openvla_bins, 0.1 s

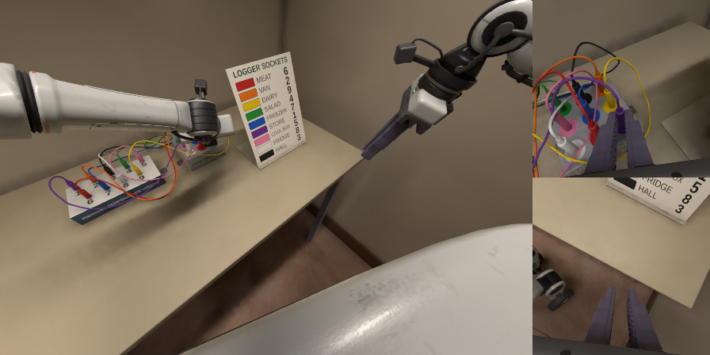R 259 -67 456, -22 52 82, 51 -66 56, 18. L -181 -137 600, -22 -10 97, 95 -23 19, 12. Base. Camera 1306, 0 -65 -76

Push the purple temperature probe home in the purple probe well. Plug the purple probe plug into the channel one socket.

128 128 128 128 128 128 35 128 123 123 128 128 128 0 128 128 128
